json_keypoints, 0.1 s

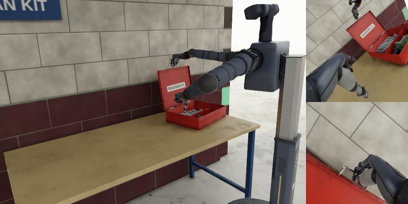R 879 -215 455, 56 -3 -82, 82 -4 57, 0, tips 15 40 124, 21 52 126, 4 51 125, -12 54 122, -28 54 109. L 475 238 253, 37 -23 -90, -77 47 -44, 72, tips 15 12 123, 15 -105 124, 7 -44 74, -10 -40 67, -21 -39 60. Base. Camera -425 1528 697, 64 -72 -25, -75 -66 -4
{"right": {"points": [810.8, -210.8, 554.1, 870.3, -214.2, 449.4, 886.8, -214.9, 460.7], "thumb": [15.5, 39.5, 123.9], "index": [21.2, 52.1, 125.7], "middle": [4.3, 50.6, 124.8], "ring": [-12.3, 54.2, 121.9], "little": [-27.7, 53.6, 109.3]}, "left": {"points": [430.1, 265.2, 361.4, 439.4, 259.5, 233.3, 509.8, 216.1, 273.4], "thumb": [14.7, 12.3, 122.9], "index": [14.7, -105.3, 123.8], "middle": [6.6, -43.9, 74.4], "ring": [-9.8, -40.3, 66.5], "little": [-20.9, -39.0, 59.8]}, "base": [0.0, 0.0, 0.000]}

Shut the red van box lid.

{"right": {"points": [808.1, -210.7, 555.4, 867.8, -213.8, 450.8, 884.2, -214.6, 462.2], "thumb": [17.3, 56.0, 117.6], "index": [20.1, 41.1, 120.6], "middle": [4.5, 47.0, 123.3], "ring": [-12.1, 51.4, 120.9], "little": [-27.9, 52.4, 109.1]}, "left": {"points": [429.0, 265.3, 361.7, 438.5, 259.5, 233.7, 508.7, 216.2, 273.8], "thumb": [14.8, 11.7, 123.1], "index": [14.7, -104.9, 123.8], "middle": [6.6, -43.8, 74.4], "ring": [-9.8, -40.3, 66.7], "little": [-20.6, -39.0, 59.9]}, "base": [-0.2, 0.0, 0.000]}
